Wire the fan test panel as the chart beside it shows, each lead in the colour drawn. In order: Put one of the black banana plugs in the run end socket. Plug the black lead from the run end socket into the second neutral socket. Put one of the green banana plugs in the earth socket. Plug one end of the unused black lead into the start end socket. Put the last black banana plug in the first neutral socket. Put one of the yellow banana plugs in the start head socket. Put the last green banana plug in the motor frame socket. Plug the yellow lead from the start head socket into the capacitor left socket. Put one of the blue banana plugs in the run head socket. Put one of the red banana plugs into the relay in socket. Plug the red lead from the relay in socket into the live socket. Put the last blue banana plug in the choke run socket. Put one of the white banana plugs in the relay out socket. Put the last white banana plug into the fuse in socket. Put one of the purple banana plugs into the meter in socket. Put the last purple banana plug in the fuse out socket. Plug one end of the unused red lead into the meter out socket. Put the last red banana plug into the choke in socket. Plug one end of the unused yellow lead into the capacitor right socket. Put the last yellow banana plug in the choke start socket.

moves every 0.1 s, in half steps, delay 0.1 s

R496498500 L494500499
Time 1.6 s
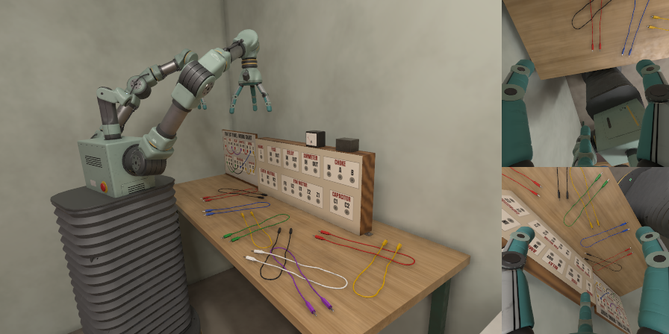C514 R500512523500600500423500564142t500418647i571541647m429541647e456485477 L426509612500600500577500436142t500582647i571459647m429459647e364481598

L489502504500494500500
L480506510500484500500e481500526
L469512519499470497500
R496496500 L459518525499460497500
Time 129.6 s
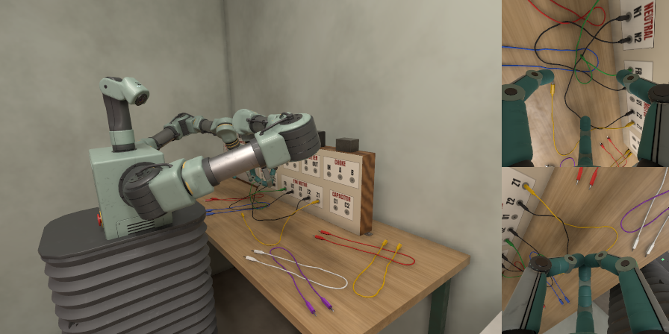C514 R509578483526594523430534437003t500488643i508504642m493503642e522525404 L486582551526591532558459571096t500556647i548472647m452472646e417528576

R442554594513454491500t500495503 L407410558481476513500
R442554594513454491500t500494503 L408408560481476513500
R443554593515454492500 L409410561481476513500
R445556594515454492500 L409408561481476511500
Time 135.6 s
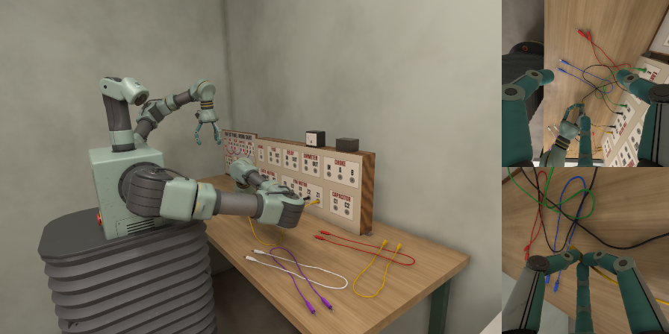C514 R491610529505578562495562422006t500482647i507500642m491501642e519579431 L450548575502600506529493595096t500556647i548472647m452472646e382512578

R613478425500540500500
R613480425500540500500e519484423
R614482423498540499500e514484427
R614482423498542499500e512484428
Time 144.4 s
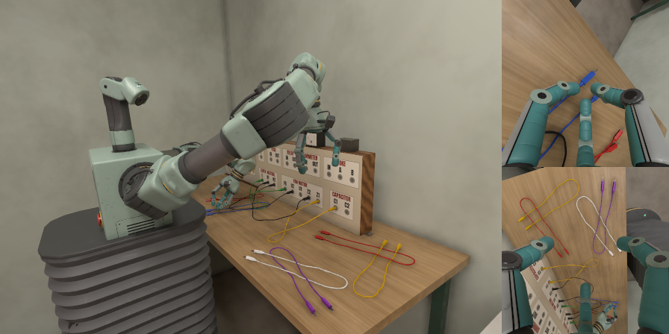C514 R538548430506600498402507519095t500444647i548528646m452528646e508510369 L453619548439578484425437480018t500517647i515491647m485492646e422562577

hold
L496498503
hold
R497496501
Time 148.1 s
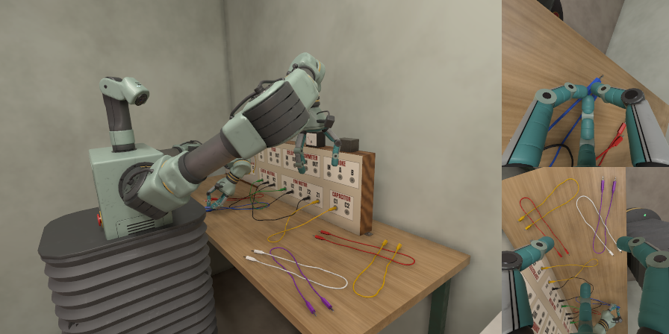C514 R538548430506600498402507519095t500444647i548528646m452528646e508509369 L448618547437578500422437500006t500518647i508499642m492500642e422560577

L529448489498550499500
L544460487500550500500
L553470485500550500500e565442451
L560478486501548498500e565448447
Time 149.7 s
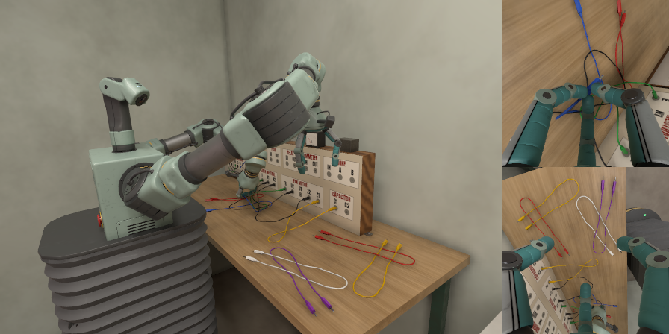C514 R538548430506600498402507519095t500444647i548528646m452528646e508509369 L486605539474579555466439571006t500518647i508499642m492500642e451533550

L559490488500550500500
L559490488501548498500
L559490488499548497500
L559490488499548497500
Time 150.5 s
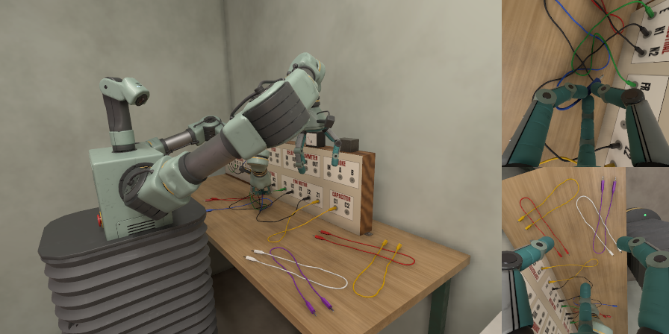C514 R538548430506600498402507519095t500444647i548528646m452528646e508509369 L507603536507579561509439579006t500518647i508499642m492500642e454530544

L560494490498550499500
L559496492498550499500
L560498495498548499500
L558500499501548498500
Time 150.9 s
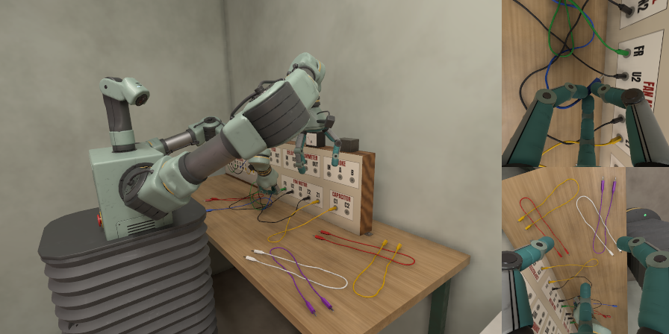C514 R538548430506600498402507519095t500444647i548528646m452528646e508509369 L518603534523580556531440573006t500518647i508499642m492500642e454531544

L559504501501548498500
L556514508499550497500
L550522515498550499500
L540526519498550499500
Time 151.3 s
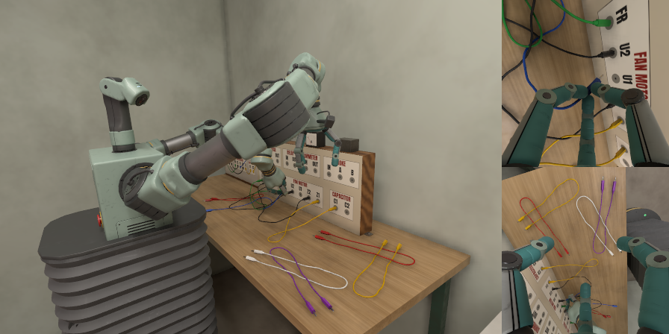C514 R538548430506600498402507519095t500444647i548528646m452528646e508509369 L528604534538580547550440562006t500518647i508499642m492500642e453534547

L531526519500548500500
L521522516500544500500
L514516513500538500500
hold
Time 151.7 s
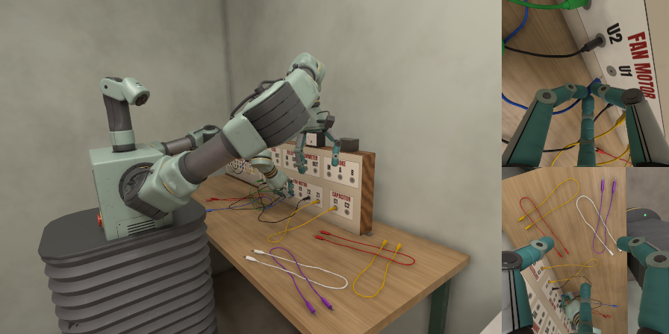C514 R538548430506600498402507519095t500444647i548528646m452528646e508509369 L534609536548580535565440547006t500518647i508499642m492500642e450540553

L501502503499514497500
hold
L497498501
L497496501500500500500
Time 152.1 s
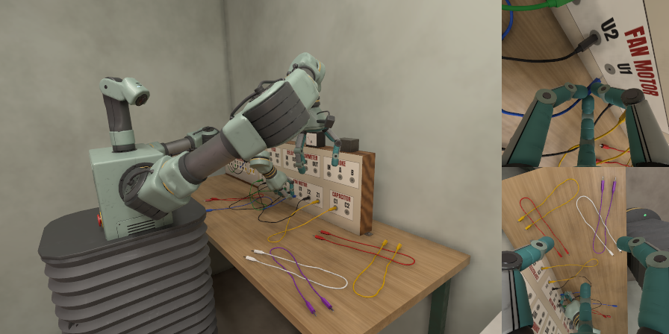C514 R538548430506600498402507519095t500444647i548528646m452528646e508509369 L535610537552580531568440541006t500517647i508499642m492500642e448542556

hold
hold
hold
hold
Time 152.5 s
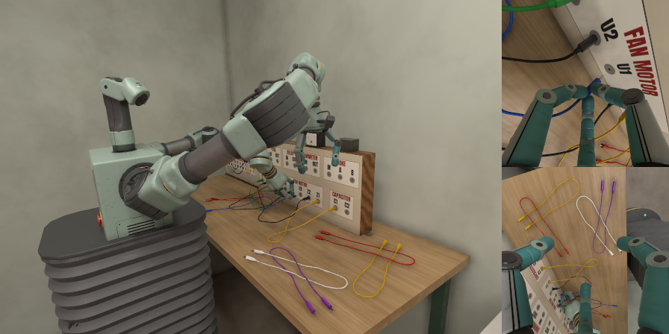C514 R538548430506600498402507519095t500444647i548528646m452528646e508509369 L535610537552580531568440541006t500517647i508499642m492500642e448542556

hold
hold
hold
hold
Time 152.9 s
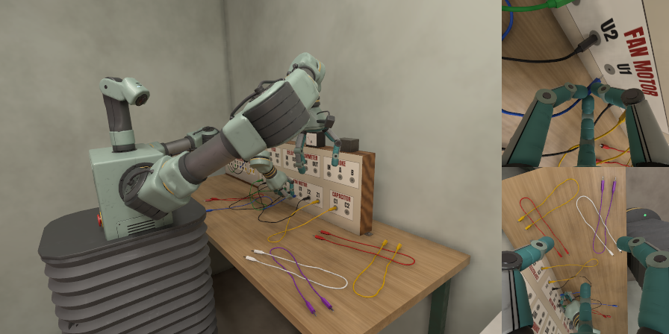C514 R538548430506600498402507519095t500444647i548528646m452528646e508509369 L535610537552580531568440542006t500517647i508499642m492500642e448542556

hold
hold
hold
hold
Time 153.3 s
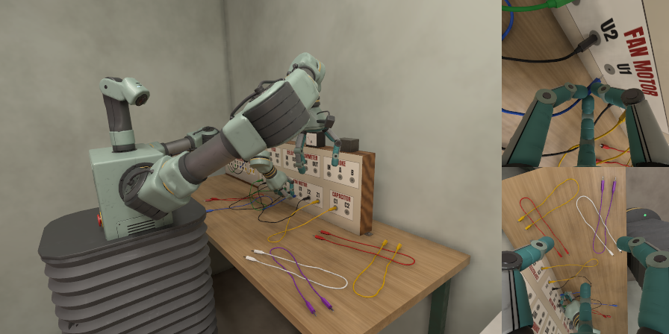C514 R538548430506600498402507519095t500444647i548528646m452528646e508509369 L535610537552580531568440542006t500517647i508499642m492500642e448542556

L503502504505500494500
L509504509508500488500
L511506510508500488500
L513500510
L511498510
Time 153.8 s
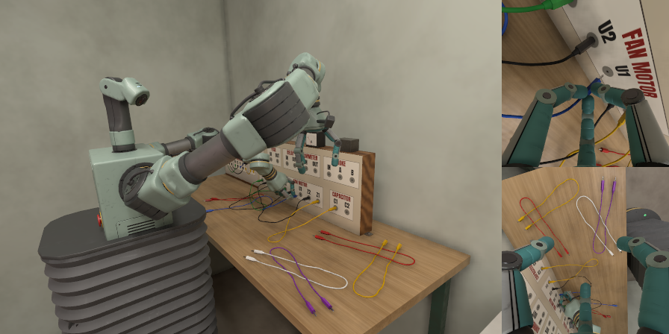C514 R538548430506600498402507519095t500444647i548528646m452528646e508509369 L537610538555576533565436540006t500517647i508499642m492500642e448543556

L511496510
L511496510
L513494510
L515494511
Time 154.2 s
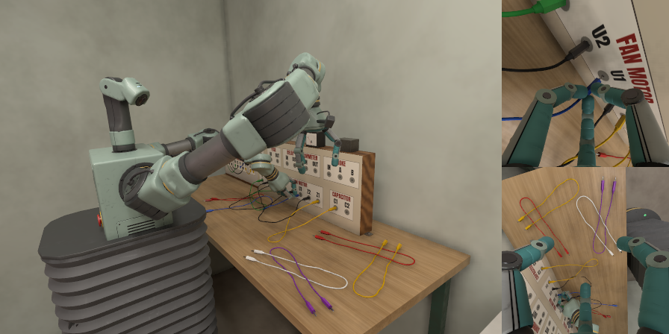C514 R538548430506600498402507519095t500444647i548528646m452528646e508509369 L539610539556575534565434539006t500517647i508499642m492500642e449544555

L516492514
L517492515
L517494515m510504494
L518492517i490505494
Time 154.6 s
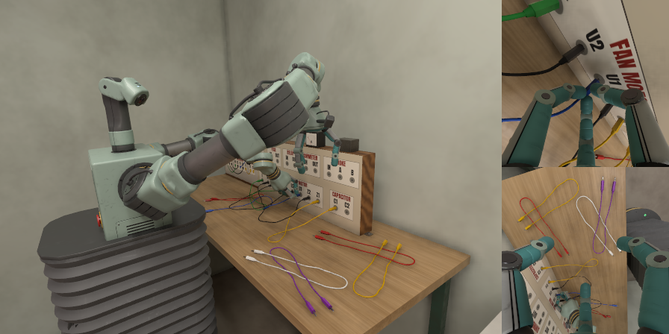C514 R538548430507600498402507519095t500444647i548528646m452528646e508509369 L541610540556576534565435539007t500516646i508497642m492497642e450545555

L518492517i490507494m510507494
Li490509493m510509493
Li490507494m510507494
hold
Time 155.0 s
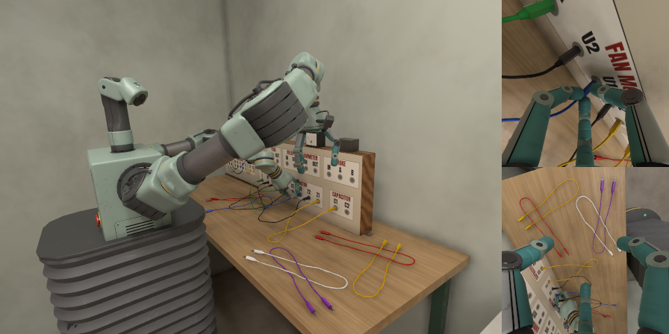C514 R538547430507600499402507519095t500444647i548528646m452528646e508509370 L542609541556576534565435539008t500516646i508494643m492495643e450545554

hold
hold
L498500504
L490502498
L489502495
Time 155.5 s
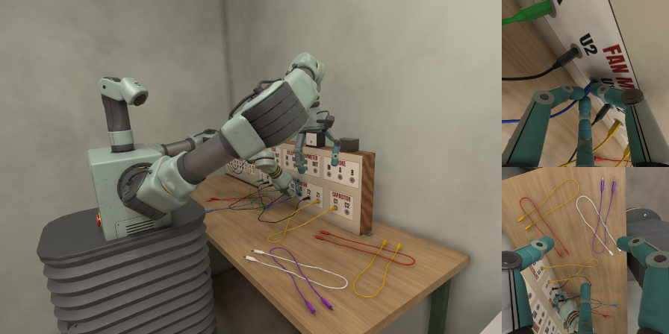C514 R538548430506600498402507519095t500444647i548528646m452528646e508510370 L542609541556576534565435539008t500516646i508495643m492495643e450545554

hold
Li490503495m510503495
Li490501495
L496496500
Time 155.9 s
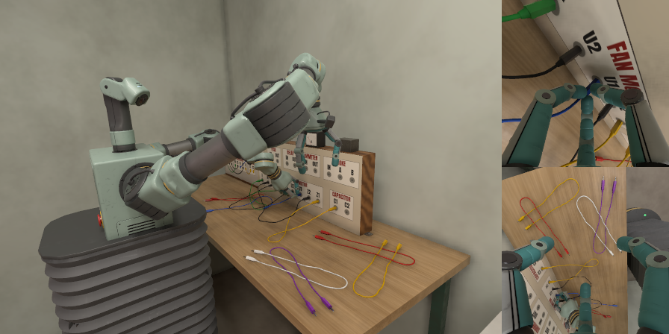C514 R538548430506600498402507519095t500444647i548528646m452528646e508509369 L542610541556575534565434539006t500516646i508498642m492498642e450545555

hold
Lm512503493
Lm513503493
L496496500
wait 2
L493494501t500501501i508492505m491491505
Li509490505m490490505
L490494498i510489506m489489506
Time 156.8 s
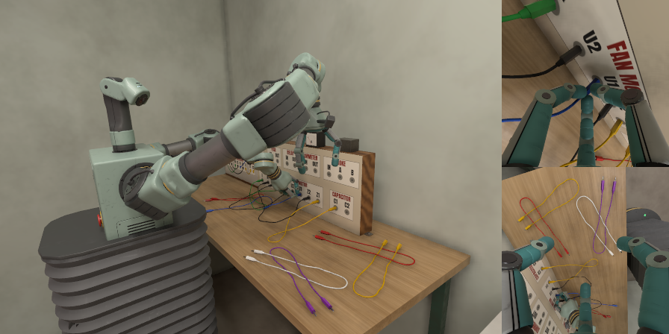C514 R538548430506600498402507519095t500444647i548528646m452528646e508509369 L542610541556575534565434539007t500517646i509498643m492498643e450545555

L489492495i504496502m495496502
L485484491500490500500i500501500m500501500
L476474486500478500500i498503499m503503499
L462464482500466500500
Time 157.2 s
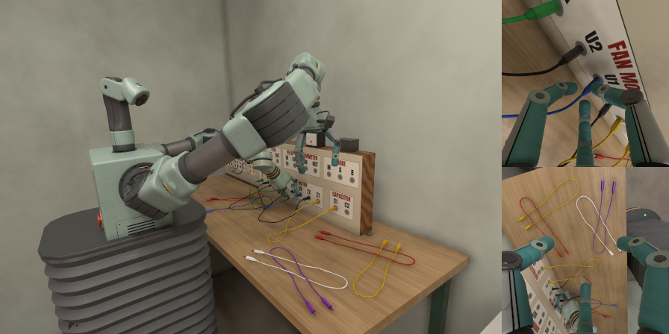C514 R538548430506600498402507519095t500444647i548528646m452528646e508509369 L540609540556575535564434540023t500517647i517489648m483489648e449544555

L450460485500458500500
L433466502500454500500
L422474521500452500500
L414486537499452502500
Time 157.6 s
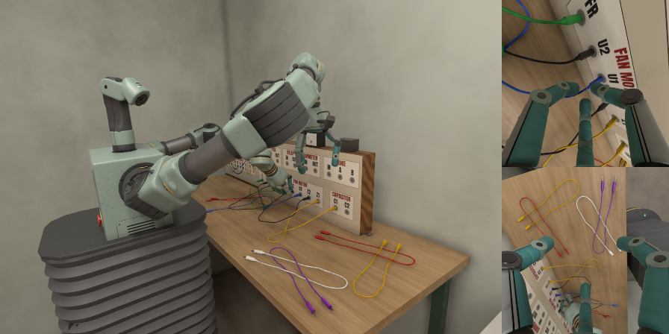C514 R538548430506600498402507519095t500444647i548528646m452528646e508509369 L533603538547575546554434552019t500518647i515491647m485491647e451537552

L414494546499450502500
L414498550499450502500
L416500551499450502500
L417502554500452500500
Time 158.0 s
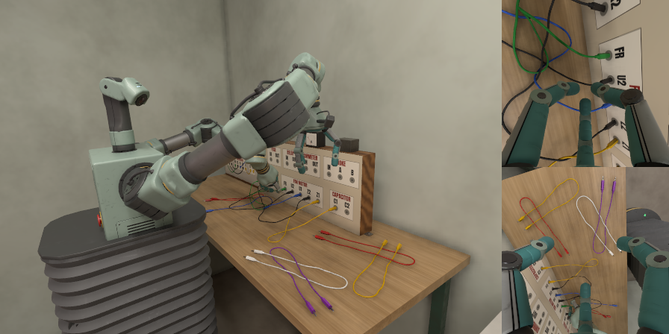C514 R538548430506600498402507519095t500444647i548528646m452528646e508509369 L519602545533576556538435566019t500518647i515491647m485491647e448533554

L417502554500452500500
L418504557500452500500
L418502557499450502500
L418502557499450502500
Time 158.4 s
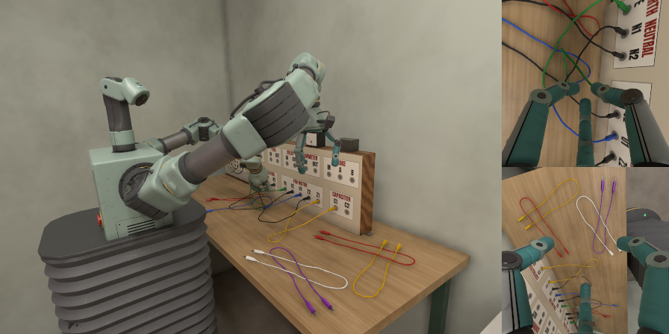C514 R538548430506600498402507519095t500444647i548528646m452528646e508509369 L506603554516576563519435574019t500518647i515491647m485491647e444531557

L417504554499450502500
L417504554500452500500
L418504557500452500500
L418502557500452500500
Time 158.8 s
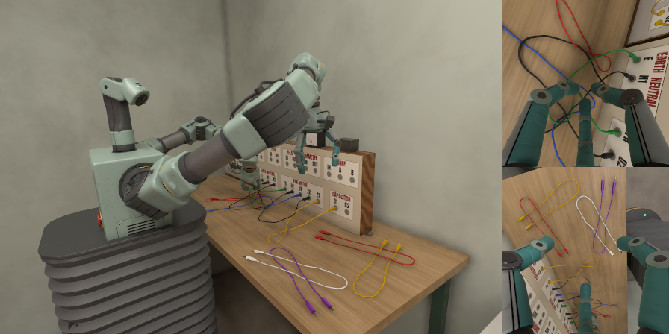C514 R538548430506600498402507519095t500444647i548528646m452528646e508509369 L492604564498576564498435576019t500518647i515491647m485491647e439531562

L418502557498450499500
L418502557498450499500
L418504557498450499500
L418504557500452500500
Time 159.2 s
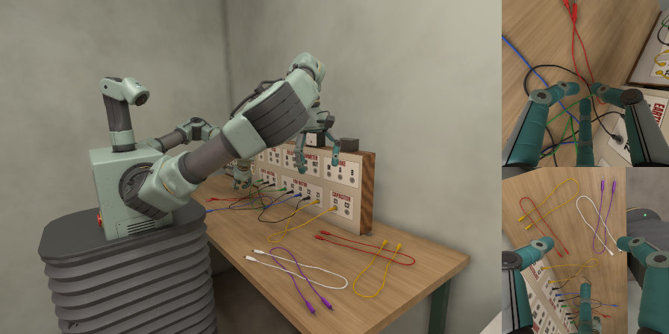C514 R538548430506600498402507519095t500444647i548528646m452528646e508509369 L479604573481577561477436573019t500518647i515491647m485491647e432532568

L417506558500452500500
L417508558500452500500
L418512557500450500500
L422522554500452500500
